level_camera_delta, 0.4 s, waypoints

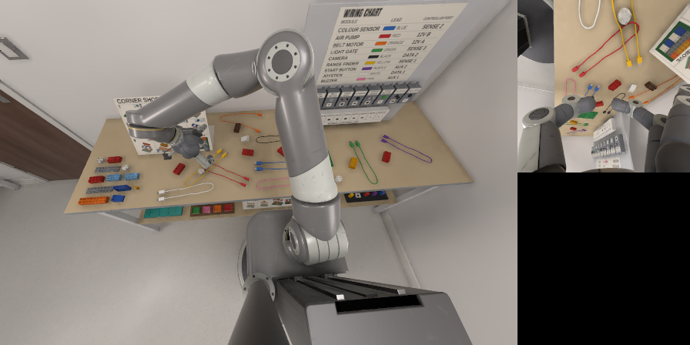R -208 606 413, 37 90 25, -41 -9 91, 24, tips 0 -25 158, 30 123 158, 0 22 160, -30 125 157. Base. Head -4 62. Camera 824, 0 88 47, 100 0 0

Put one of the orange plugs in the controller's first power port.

R568536633499536500501t500500500i500502499m500500500r500500500 B500500500 E501500
